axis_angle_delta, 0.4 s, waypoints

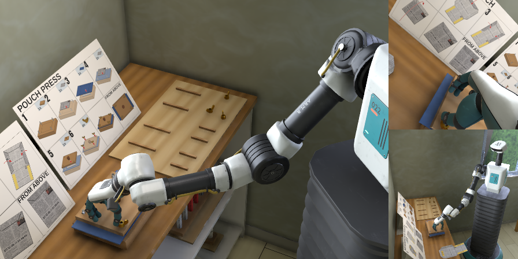R 600 -332 868, 0 1 -100, 76 -65 -1, 42, tips 17 17 125, 24 73 125, 6 74 125, -10 40 66, -22 39 60. Base. Camera 688 709 2001, -24 -73 -63, -95 32 -1

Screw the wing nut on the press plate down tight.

position: -1.0 -1.5 0.0; rotation: -0.81 -0.54 0.22 0.2; gripper: 3.5; thumb: -0.3 0.7 -0.1; index: 0.0 0.0 0.0; middle: 0.0 0.0 0.0; ring: 0.0 0.0 0.0; little: 0.0 0.0 0.0
base: 0.0 0.0 0.0
